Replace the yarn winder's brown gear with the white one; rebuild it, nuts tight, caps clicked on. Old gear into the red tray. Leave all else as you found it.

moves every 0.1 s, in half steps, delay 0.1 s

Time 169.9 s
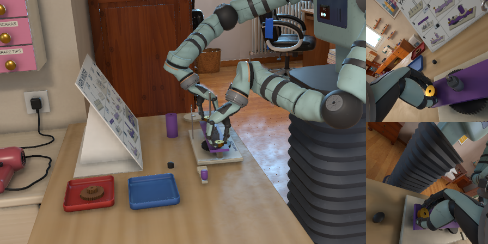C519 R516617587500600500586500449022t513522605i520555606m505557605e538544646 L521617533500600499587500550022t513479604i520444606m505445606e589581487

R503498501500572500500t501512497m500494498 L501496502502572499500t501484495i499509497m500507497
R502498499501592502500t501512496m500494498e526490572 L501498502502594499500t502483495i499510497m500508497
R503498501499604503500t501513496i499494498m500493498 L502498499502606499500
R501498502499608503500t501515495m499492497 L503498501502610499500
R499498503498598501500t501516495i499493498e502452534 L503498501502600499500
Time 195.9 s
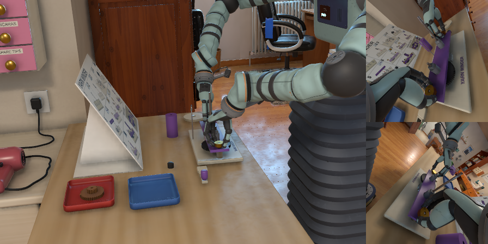C519 R516617587500600501481501402018t514524604i520554605m505556605e542531664 L521618533500600499576500435019t512476604i520444605m505445605e579554460

R504498500498552501500e544574539 L503498501502554499500
R503498501501564502500e555594534 L504498498499564498500
R502498504501578502500t503517495i498494498 L501498497499574498500e473488523
R499498503502588504500 L502498499499584498500
R499500503503598503500 L504498500502598499500
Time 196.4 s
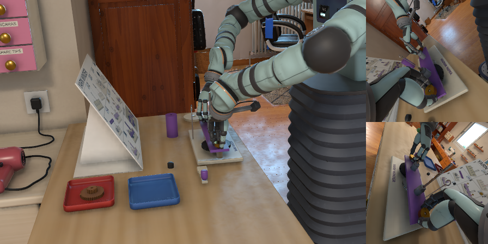C519 R516617587501600500428501431018t511525604i520554605m506557605e552547671 L521618533500600499525499403019t514476604i520444605m505446605e570542462

R499498503501606502500 L504498500502606499500
R500498504501610502500t505515495i499492497m499488495 L503498501500608500500
R501498506503602503500 L503498501500602500500
R503498503503584503500t508517495i498491497m499491497e529570419 L504498500497584499500t498485495i499512496
R504498498503560501500 L504496500498560501500
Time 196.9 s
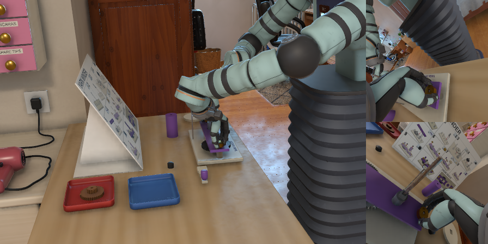C519 R516617588501600499402501519017t509524604i521554605m505554604e562571657 L521618533500600501434501425018t518476604i519445605m504446605e561547479

R503498497503530501500 L502496499498530501500t493485495i499510497
Rt511516495i497490497m500494498
R504498498500502500500t513516495 L502496499498502501500
Lt490485495m501506498
Rt509510498i498494499m500496499 Lt494491498i500506499m501503499
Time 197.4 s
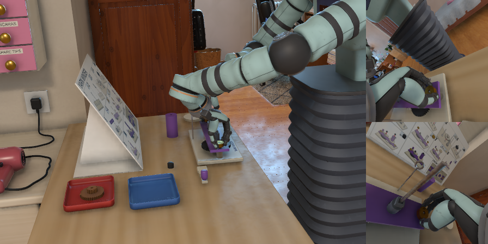C519 R516618588500600500408500538016t507525603i521554605m505553604e565578648 L521618533500600500421500439017t519476604i520446605m504447604e558547486

R502496499t501501500i500499500m500499500 Lt499498500i500501500m500501500
Rt500499500i500501500m500501500 L502496499t500501500i500499500m500499500
Rt500498500 Lt500501500i500499500m499499500
Rt501498500i500502500m500502500 Lt499502500i500498500m500498500
Rt501497500i500502500m500503500 Lt499503500i500498500m500498500
R502492499t503492500i499508499m500508500 L502490499500498500500t497508500i500492500m500491500
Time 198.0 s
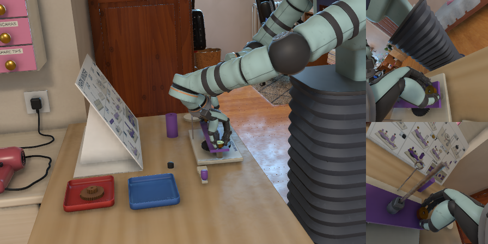C519 R516617587500600500408500538020t505523604i522557605m505555605e565578648 L521617533500600500421500439021t519478604i520444606m504445605e558547486

R502480499t505486501i499513500m500516500 L502476499500492500500t496513500i500487500m501485500
R502468504500492500500t505483501i499516500m500518500 L501466497500480500500t495513500i500486500m501485500
R501462511498478501500t504482500i499518500m500518500 L498464492500460500500t496510500m501491500e509478458
R497460521496468502500t502482500i499518500m501517500 L494466487500446500500e517478446
R492460535495460502500t502484498i499515499m501516500 L492468482502438499500m500499500e524482443
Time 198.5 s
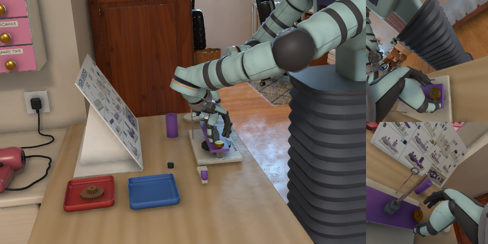C519 R516612588500600499405500531055t511506605i521574606m505574605e564576652 L520612532500600499432499427050t515491604i520429606m505429605e559543480

R490464544494454501500 L488470479502434499500t499501500
R488468550495454498500t501495499i500503499m500506500 L487468477500434500500
R487472552495454498500 L487472475500436500500
R486476555493452499500i500501500 L485476472503436501500
R485484558493452499500 L484480470503434501500
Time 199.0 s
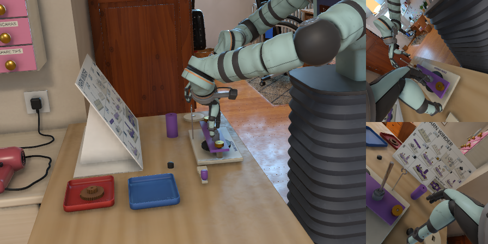C519 R513603600501600495401500490081t513490603i520588605m506590605e563559675 L516604526500600499487499401053t513494604i520428606m505428605e567537464

R485490558493454499500 L483486468500434500500
R485496558494454496500 L481494469500436500500e517470475
R483504558494452496500 L482506471501436502500e511470482
R484512556494452496500 L485518472500434500500
R483522554494454496500 L489524476500434500500
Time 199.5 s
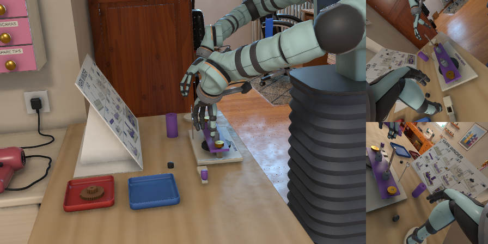C519 R509602615507599491416501446081t513489603i520589604m505590605e568541689 L511602518500600500548500413053t513494604i520428606m505428605e573530455

R484530547494456496500 L493530484500436500500
R487538539496456495500 L496534491498436501500
R491544528496456495500 L497536493498434501500
R497544517497458497500 L497536493499434503500
R499540507498462496500 L498534492499438503500
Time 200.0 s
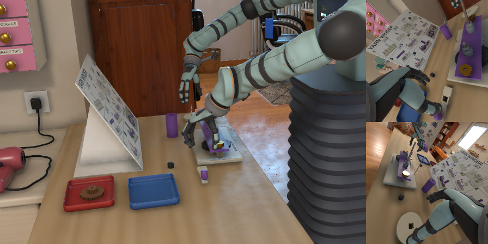C519 R505612627515598491446500416081t513489603i520589604m505590605e567542688 L509611514501600500590499457053t513494604i520428606m505428605e575536455

R500534504499468498500 L500528496499446503500
R501526502499476498500 L502524499498456501500
R502520499501482497500 L502518499496468502500
R502512499502488499500 L502512499498478501500
L504506498498488501500
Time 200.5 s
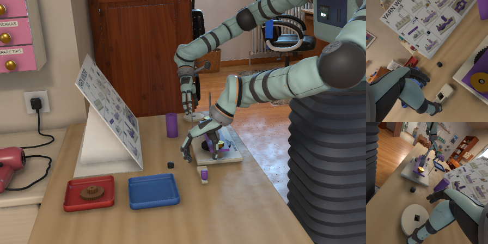C519 R504621629520598494471500404081t513489603i520589604m505590605e562551679 L508619513500600500600500502053t513494604i520428606m505428605e577550460

R502498499
R502496499500500500500
hold
hold
R502498499
R502500499 L502500499t500496500i500502500m500503500
